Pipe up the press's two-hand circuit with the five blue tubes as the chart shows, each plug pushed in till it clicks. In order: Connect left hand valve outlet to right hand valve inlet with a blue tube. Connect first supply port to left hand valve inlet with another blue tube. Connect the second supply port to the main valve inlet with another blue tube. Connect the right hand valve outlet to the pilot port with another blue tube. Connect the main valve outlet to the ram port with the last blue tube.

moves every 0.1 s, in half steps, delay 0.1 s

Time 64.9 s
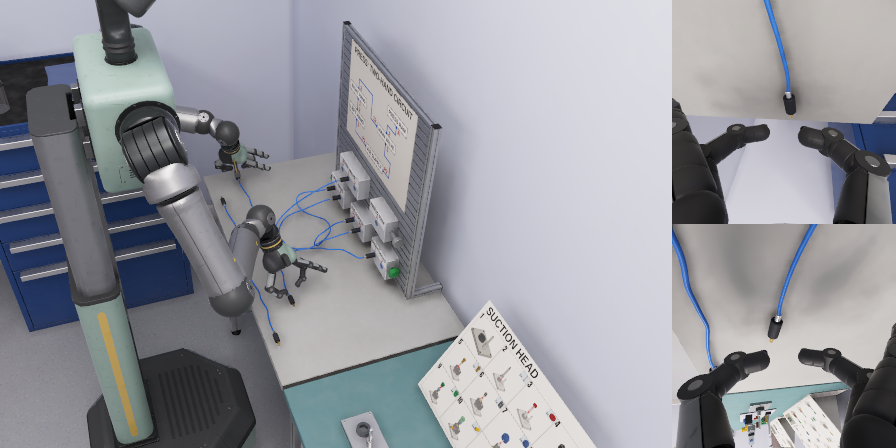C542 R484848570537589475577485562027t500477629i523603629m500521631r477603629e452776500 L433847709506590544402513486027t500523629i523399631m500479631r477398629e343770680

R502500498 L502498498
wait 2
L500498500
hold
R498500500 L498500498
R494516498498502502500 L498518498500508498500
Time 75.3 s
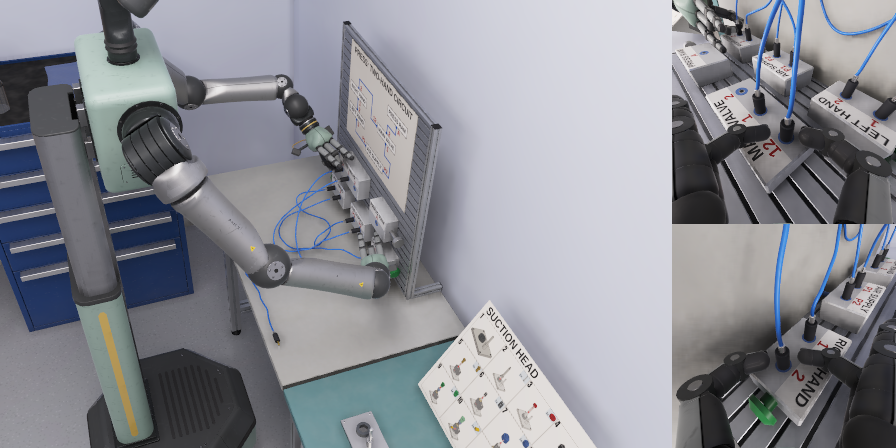C542 R543845592511562578474426563026t500477629i523596634m500521631r477594636e470768516 L516814668559561447482574564026t500523629i523400632m500479631r477401632e400765691

R494488498498500498500r500518483 L490498496506500502500i500496496r500496496
R486484494492502496500r500518482 L480496492512498506500r500496496
R476480486486504496500i500504496r500519480 L466488488516496508500i500496496
R460474478484508496500i500504496r500522476 L452476489518490510500
R450464465482518496500r500512486 L438460493516482512500
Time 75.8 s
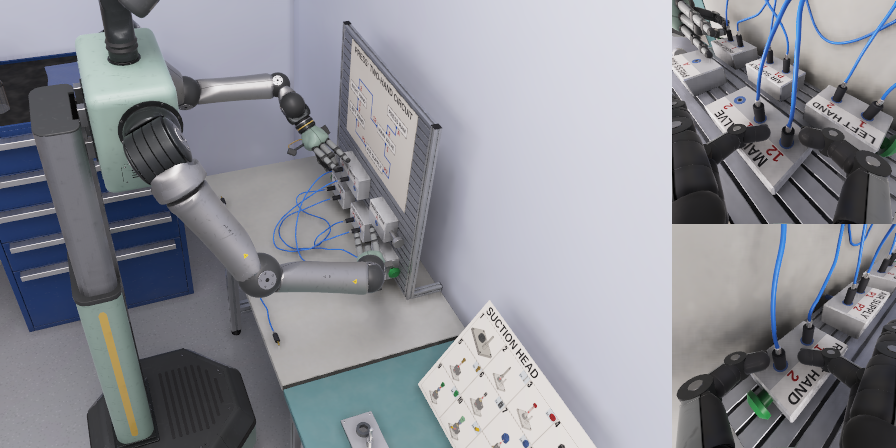C542 R539841590516569570475434571026t500477629i523599633m500521631r477609622e462773508 L509812667557570457474565572026t500523629i523401632m500479631r477401632e393766693

R442462459482524500500r500497503 L428460495514474510500
R441462455484528502500r500492509 L422476499512470508500
R439470451486530502500r500492508 L418498501510468506500
R437486449486532502500r500497503e424512459 L414522505510468502500
R435496447486532502500r500499501e424508465 L410542505512470498500
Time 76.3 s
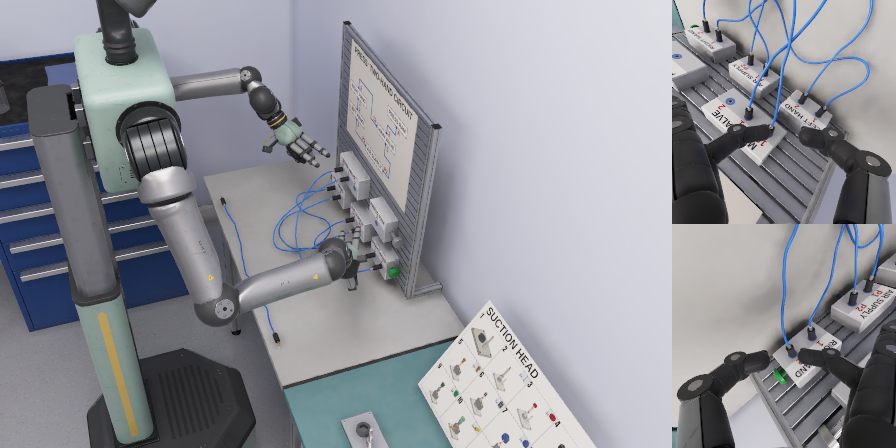C542 R523833577531579553496446584026t500477629i523599633m500521631r477603629e440777492 L488809667560578482450555567026t500523629i523401632m500479631r477400632e371767694

R433500447484532502500e426504467 L408550507512468496500
R435504447484532502500r500499501 L408550507512468496500
R437506447486532504500 L410550507512468498500
R437506447484534504500 L410552507512468498500e393492439
R439506449484532502500 L414550507512468500500
